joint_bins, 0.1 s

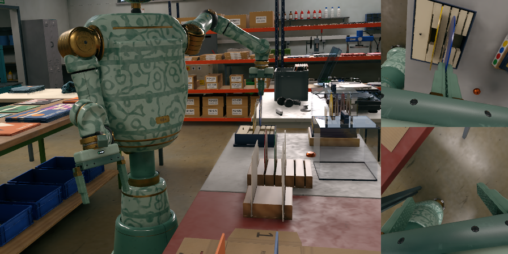R joints 10 -5 31 118 129 136 97, 374 -376 132, 30 0 -96, 0 -100 0, 110. L joints 63 130 -100 91 131 -71 -83, 20 697 245, -1 -3 -100, 82 57 -3, 1. Torso joints 491. Base. Camera 1324 -907 524, -74 65 -21, 67 75 -4

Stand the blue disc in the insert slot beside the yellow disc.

128 128 128 128 128 128 128 255 130 127 124 125 128 130 125 0 128 128 128 128
